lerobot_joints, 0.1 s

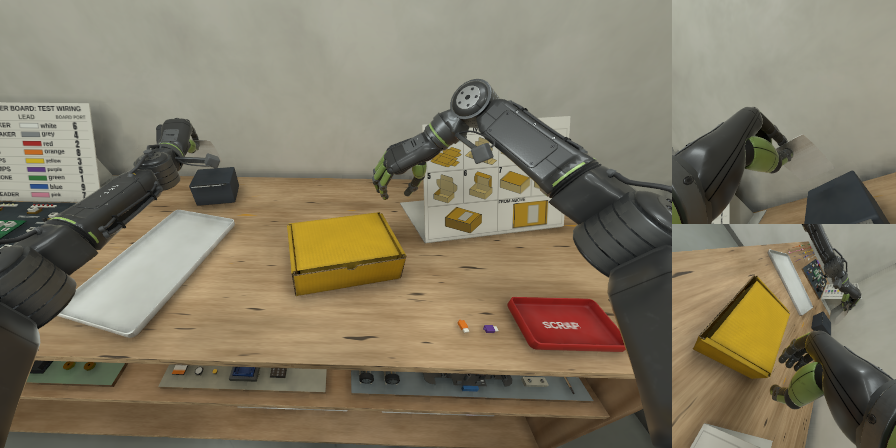R joints 92 31 -72 57 110 -81 -71, 614 -160 162, 24 0 -97, -6 100 -1, 36, tips 15 21 124, 21 73 125, 4 72 125, -13 73 122, -27 76 109. L joints 81 34 -74 46 -13 -19 89, 826 358 202, 81 11 -57, -57 -7 -82, 0, tips 15 -41 124, 17 -52 125, 6 -45 63, -10 -42 56, -22 -42 51. Torso joints 303. Base. Head -2 39. Camera 110 -3 483, 78 -3 -63, -4 -100 0
{"right_j1.pos": 92.0, "right_j2.pos": 31.0, "right_j3.pos": -72.0, "right_j4.pos": 57.2, "right_j5.pos": 109.8, "right_j6.pos": -81.0, "right_j7.pos": -70.9, "right_grip.pos": 38, "right_thumb_x.pos": 14.8, "right_thumb_y.pos": 20.9, "right_thumb_z.pos": 124.2, "right_index_x.pos": 20.8, "right_index_y.pos": 72.5, "right_index_z.pos": 125.4, "right_middle_x.pos": 4.1, "right_middle_y.pos": 72.2, "right_middle_z.pos": 125.3, "right_ring_x.pos": -12.6, "right_ring_y.pos": 73.2, "right_ring_z.pos": 121.5, "right_little_x.pos": -27.3, "right_little_y.pos": 75.6, "right_little_z.pos": 109.5, "left_j1.pos": 81.0, "left_j2.pos": 33.7, "left_j3.pos": -74.3, "left_j4.pos": 45.9, "left_j5.pos": -13.0, "left_j6.pos": -18.6, "left_j7.pos": 89.1, "left_grip.pos": 0, "left_thumb_x.pos": 15.2, "left_thumb_y.pos": -41.1, "left_thumb_z.pos": 123.6, "left_index_x.pos": 16.5, "left_index_y.pos": -52.0, "left_index_z.pos": 125.3, "left_middle_x.pos": 6.5, "left_middle_y.pos": -45.0, "left_middle_z.pos": 63.0, "left_ring_x.pos": -10.1, "left_ring_y.pos": -42.4, "left_ring_z.pos": 56.0, "left_little_x.pos": -21.9, "left_little_y.pos": -41.5, "left_little_z.pos": 51.1, "t1.pos": 302.8, "forward.pos": 0.0, "left.pos": 0.0, "turn_left.pos": 0.0, "pan.pos": -2.1, "tilt.pos": 38.9}

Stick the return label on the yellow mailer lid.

{"right_j1.pos": 91.2, "right_j2.pos": 31.4, "right_j3.pos": -71.3, "right_j4.pos": 57.1, "right_j5.pos": 110.6, "right_j6.pos": -80.5, "right_j7.pos": -71.5, "right_grip.pos": 40, "right_thumb_x.pos": 14.9, "right_thumb_y.pos": 20.6, "right_thumb_z.pos": 124.2, "right_index_x.pos": 20.8, "right_index_y.pos": 73.0, "right_index_z.pos": 125.3, "right_middle_x.pos": 4.1, "right_middle_y.pos": 74.2, "right_middle_z.pos": 125.2, "right_ring_x.pos": -12.6, "right_ring_y.pos": 73.7, "right_ring_z.pos": 121.5, "right_little_x.pos": -27.3, "right_little_y.pos": 76.6, "right_little_z.pos": 109.5, "left_j1.pos": 80.1, "left_j2.pos": 37.0, "left_j3.pos": -75.7, "left_j4.pos": 58.2, "left_j5.pos": -10.7, "left_j6.pos": -27.6, "left_j7.pos": 88.0, "left_grip.pos": 0, "left_thumb_x.pos": 15.7, "left_thumb_y.pos": -46.7, "left_thumb_z.pos": 121.8, "left_index_x.pos": 17.6, "left_index_y.pos": -44.2, "left_index_z.pos": 122.6, "left_middle_x.pos": 6.5, "left_middle_y.pos": -44.5, "left_middle_z.pos": 63.3, "left_ring_x.pos": -10.2, "left_ring_y.pos": -42.6, "left_ring_z.pos": 55.6, "left_little_x.pos": -21.2, "left_little_y.pos": -40.7, "left_little_z.pos": 51.8, "t1.pos": 303.1, "forward.pos": 0.0, "left.pos": 0.1, "turn_left.pos": 0.0, "pan.pos": -2.1, "tilt.pos": 38.9}
